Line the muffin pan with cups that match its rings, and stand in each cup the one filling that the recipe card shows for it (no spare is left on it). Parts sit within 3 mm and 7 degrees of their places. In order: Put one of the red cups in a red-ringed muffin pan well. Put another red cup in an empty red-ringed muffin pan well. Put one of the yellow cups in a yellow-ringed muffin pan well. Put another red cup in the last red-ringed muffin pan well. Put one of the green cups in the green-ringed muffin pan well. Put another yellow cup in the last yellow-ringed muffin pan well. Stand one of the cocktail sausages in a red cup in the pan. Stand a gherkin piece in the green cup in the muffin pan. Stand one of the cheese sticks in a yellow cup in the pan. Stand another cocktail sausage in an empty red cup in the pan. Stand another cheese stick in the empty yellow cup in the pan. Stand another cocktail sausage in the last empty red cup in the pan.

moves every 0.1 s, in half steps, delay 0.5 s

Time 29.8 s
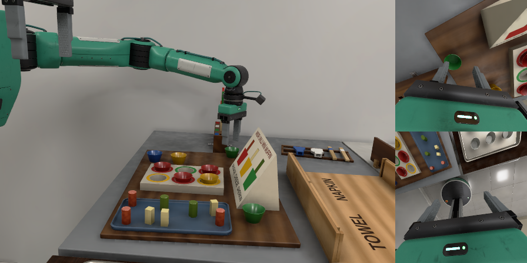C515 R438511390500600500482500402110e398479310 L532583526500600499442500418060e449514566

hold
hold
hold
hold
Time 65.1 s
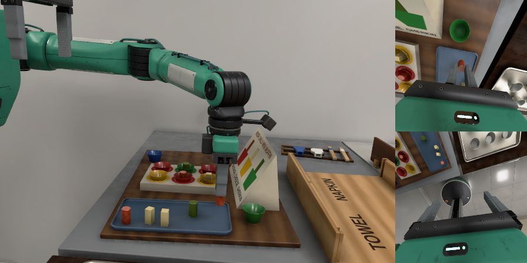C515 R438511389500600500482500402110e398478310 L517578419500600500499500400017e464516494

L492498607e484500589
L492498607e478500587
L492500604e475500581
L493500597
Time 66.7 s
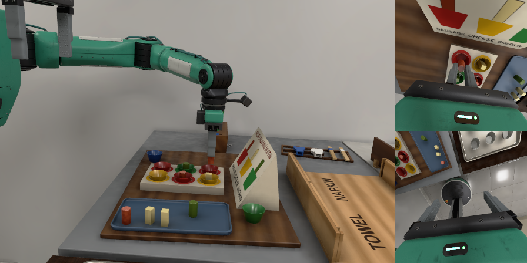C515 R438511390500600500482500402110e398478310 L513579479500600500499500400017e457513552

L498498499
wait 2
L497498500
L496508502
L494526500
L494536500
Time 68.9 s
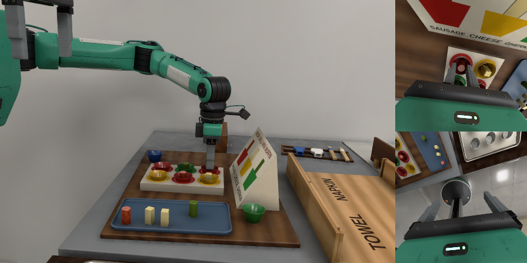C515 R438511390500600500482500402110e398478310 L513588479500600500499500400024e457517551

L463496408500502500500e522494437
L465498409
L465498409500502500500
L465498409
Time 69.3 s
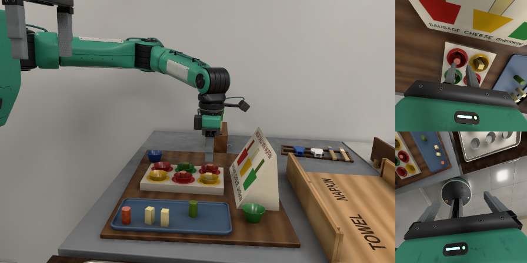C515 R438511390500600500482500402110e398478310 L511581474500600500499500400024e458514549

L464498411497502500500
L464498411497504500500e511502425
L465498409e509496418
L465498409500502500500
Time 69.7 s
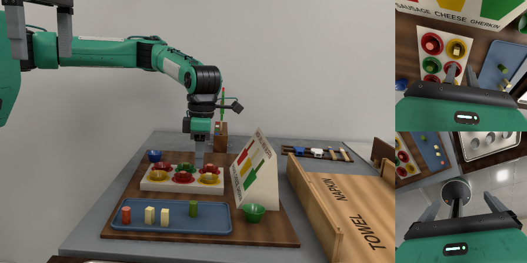C515 R438511389500600500482500402110e398479310 L504580455500600500498500400024e462513536

L467498413
L468500420
L476506442500502500500
L483508464
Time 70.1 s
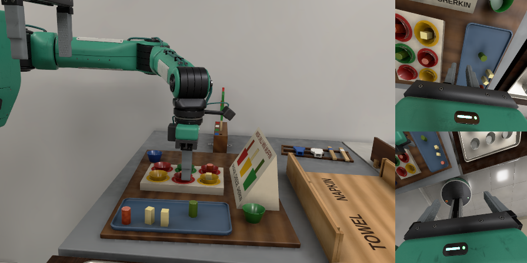C515 R438511389500600500482500402110e398478310 L497580435500600500496500400024e465514521

L492508485
L497508497498500499500
hold
L497500503
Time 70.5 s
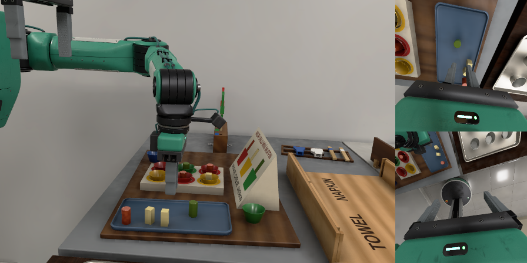C515 R438511389500600500482500402110e398479310 L490580415500600500495500400024e466515504

hold
hold
hold
hold
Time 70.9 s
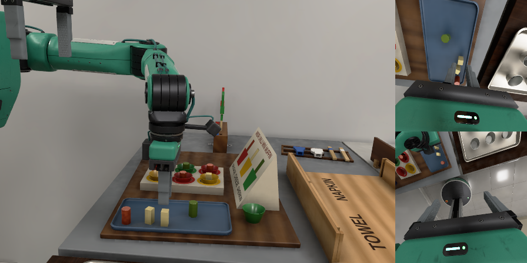C515 R438511389500600500482500402110e398479310 L488582410500600500494500400024e465516499

L499498504
L498498506
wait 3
L499516504
L499532504500500500497
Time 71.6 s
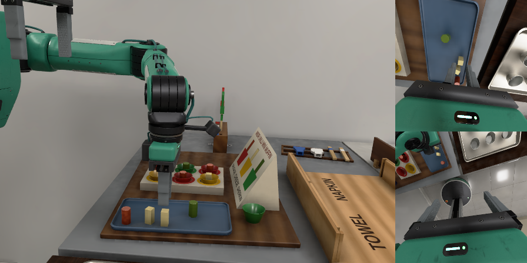C515 R438511389500600500482500402110e398479310 L488582410500600500494500400024e465516499

L499532504
L499520502500500500497e498508493
L497510503
L497502503498500499497
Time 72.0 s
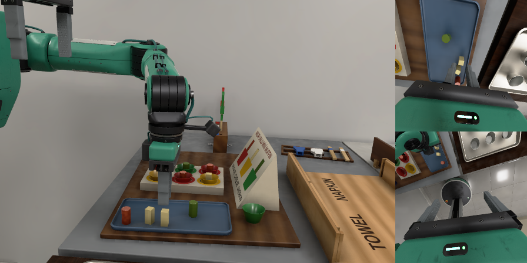C515 R438511389500600500482500402110e398479310 L488583410500600500494500400024e465516499

hold
L499498502500500500497
hold
hold
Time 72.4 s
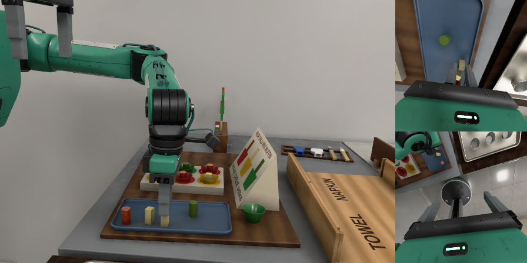C515 R438511389500600500482500402110e398479310 L488589411500600500494500400019e465519499

L499498502500500500497
hold
hold
L497484503
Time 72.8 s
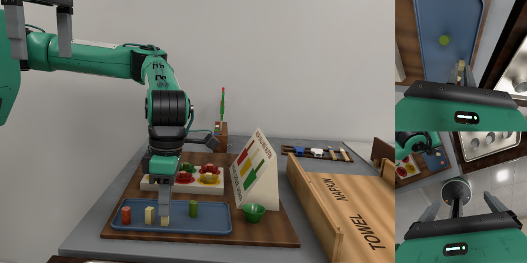C515 R438511389500600500482500402110e398478310 L488589411500600500494500400014e465519499

L498468506
L496448517
L493438536
L488450566e504472566
L483472593e501482591
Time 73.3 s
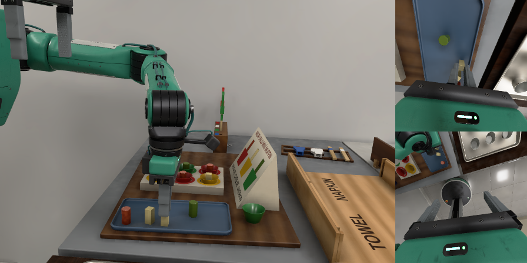C515 R438511389500600500482500402110e398478310 L488589411500600500494500400014e465519499

L481488605e494490605
L481498608500500500500e488496606
L480500606e483498599
L480500606e478500600
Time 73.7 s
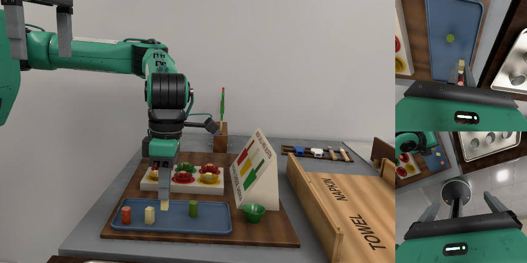C515 R438511389500600500482500402110e398478310 L487580414500600500494500400014e465515504

L481500605e472500597
L481502599e470502587
L484506576e474506567
L491508547e483506538
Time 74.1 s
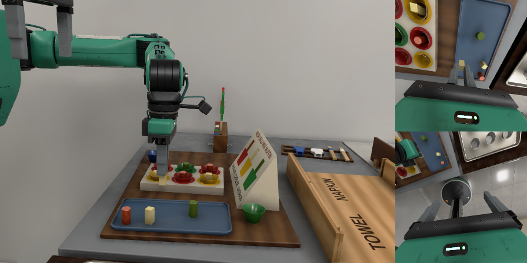C515 R438511389500600500482500402110e398478310 L484576435500600499494499400014e465511525

L495512522e493504515
L498510506
hold
hold
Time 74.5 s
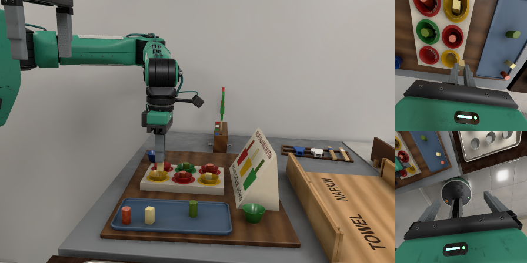C515 R438511389500600500482500402110e398478310 L479577457500600500494500400014e459511547

hold
hold
hold
L498498499
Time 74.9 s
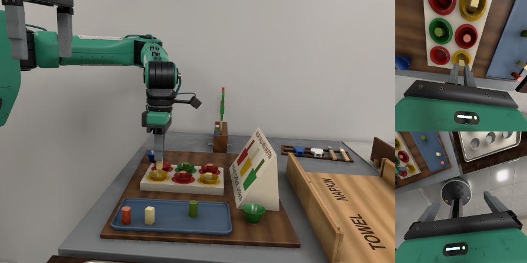C515 R438511389500600500482500402110e398479310 L478579464500600500494500400014e456512553

L497500497
hold
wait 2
L496516502
L495532503
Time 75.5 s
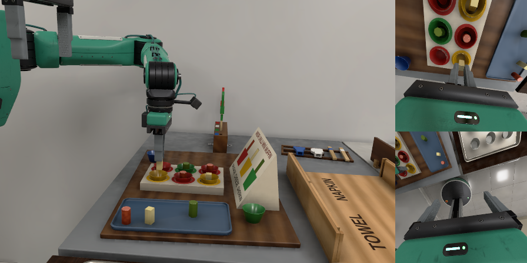C515 R438511390500600500482500402110e398479310 L478579464500600500494500400014e456512553

L495536503
L499530502
L498520499
L497510500498500499507
hold
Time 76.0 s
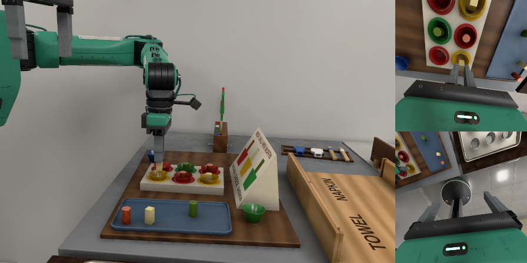C515 R438511389500600500482500402110e398479310 L478581464500600500494500400014e456513552

L499500502
hold
hold
L497498500
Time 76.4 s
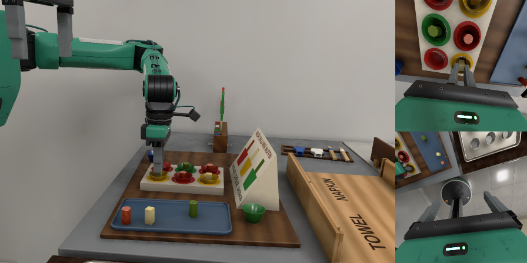C515 R438511390500600500482500402110e398479310 L478588464500600500494500400014e456516552

hold
hold
hold
L499484502
L497470497500500500509
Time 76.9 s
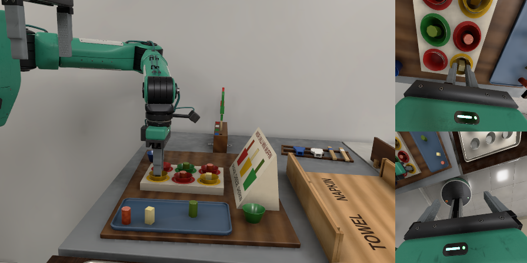C515 R438511389500600500482500402110e398479310 L478588464500600499494499400021e456517552

L492462475
L488460450
L483474425502498501500e529486430
L480488406e532492411
L478496400500498500500e528502406
L477498401498496499500e523508406
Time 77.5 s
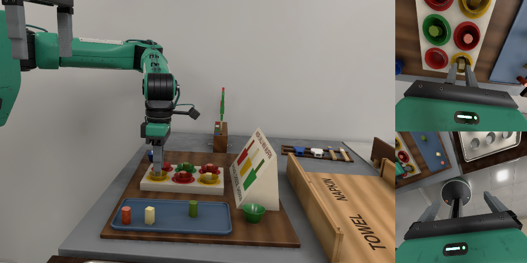C515 R438511390500600500482500402110e398479310 L478585464500600499494499400028e456515553

L477498401498496499500e518506402
L478498402e514502401
L479498405500498500500
L481500412500496500500
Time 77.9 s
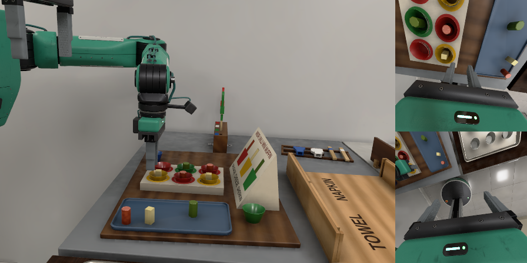C515 R438511390500600500482500402110e398478310 L475580449500600500495500400030e461513539

L485506434
L490510460
L494510482
L497508497
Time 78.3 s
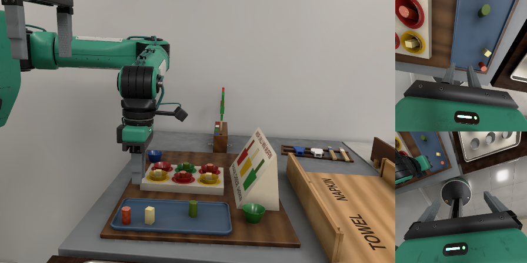C515 R438511389500600500482500402110e398479310 L470580427500600500498500400030e465513518

hold
hold
L499498502
hold
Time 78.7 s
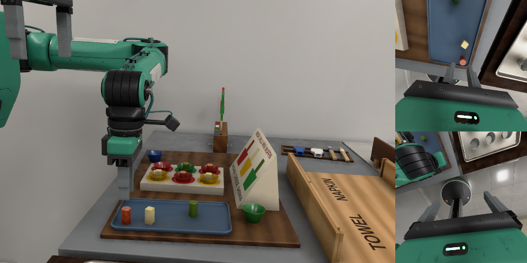C515 R438511389500600500482500402110e398479310 L468581411500600501499501400030e465515503

hold
hold
hold
L499498504
hold
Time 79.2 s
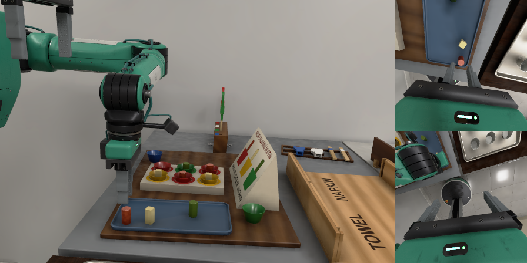C515 R438511389500600500482500402110e398479310 L467583411500600500499500400030e465516502

hold
L497498503
hold
L499508502
L500522503
L500530503500500500497
L500526503500500500496
L497518503498500499497
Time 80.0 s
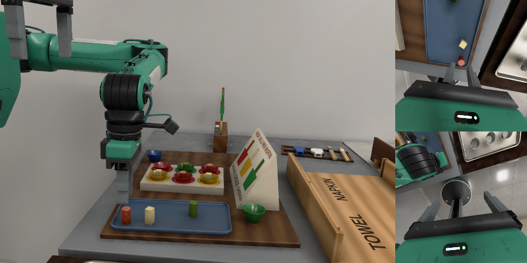C515 R438511389500600500482500402110e398479310 L467583411500600500499500400030e465516502

hold
L497500503500500500497
hold
L499498502500500500497
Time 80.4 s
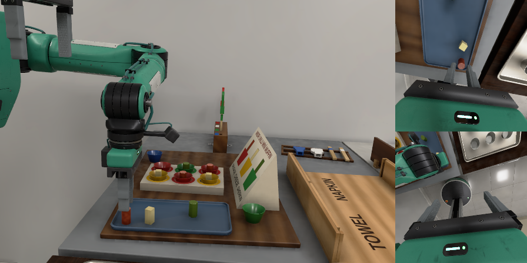C515 R438511389500600500482500402110e398479310 L468588411500600500499500400026e465519502

hold
L499498502500500500497
hold
hold
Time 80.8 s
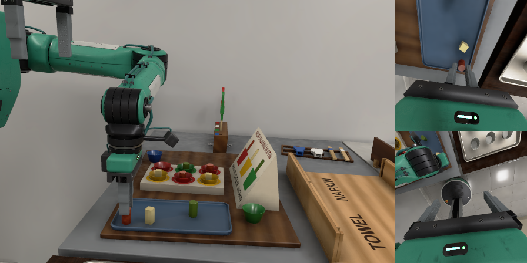C515 R438511389500600500482500402110e398479310 L468589411500600500499500400021e465520502

L497484503
L498468506
L500450516
L504440530
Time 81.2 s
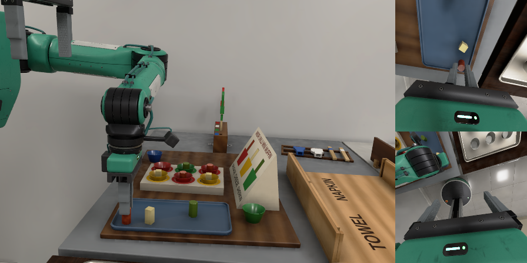C515 R438511389500600500482500402110e398479310 L468589411500600500499500400018e465520502

L509452558e503470555
L514472585e499478578
L516486598e494490595
L513496601e490498592
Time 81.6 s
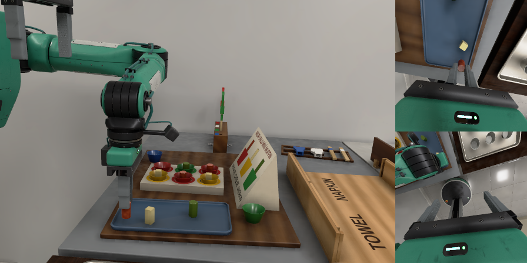C515 R438511389500600500482500402110e398479310 L468585412500600500499500400017e465518503

L513498598e484500595
L515500600e480502591
L516500598e476502590
L516498598e471498586
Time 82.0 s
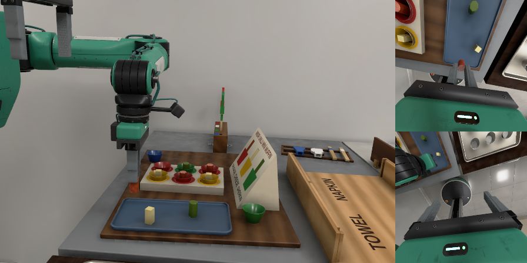C515 R438511389500600500482500402110e398479310 L470576425500600500499500400017e466512515

L515498600e467496585
L513498598
L514498594
L512502587
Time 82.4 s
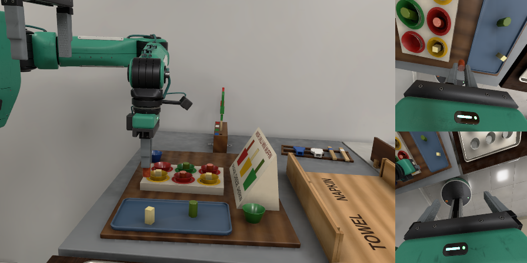C515 R438511389500600500482500402110e398479310 L473576447500600500499500400017e462512536

L509506566501500498500
L506510542
L501510520
L499508504
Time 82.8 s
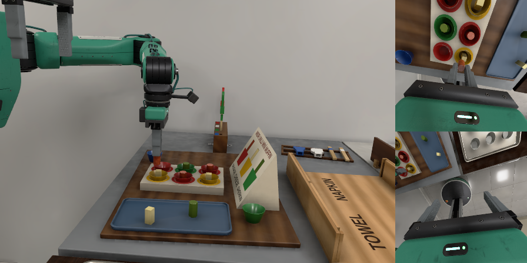C515 R438511390500600500482500402110e398479310 L477576468500600499499499400017e455511555

hold
hold
hold
hold
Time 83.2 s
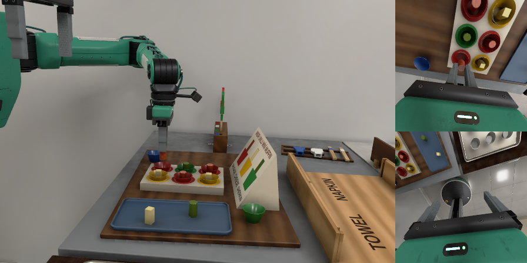C515 R438511390500600500482500402110e398479310 L479578481500600500499500400017e448513567

hold
L498498499
L497498497
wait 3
L497518500
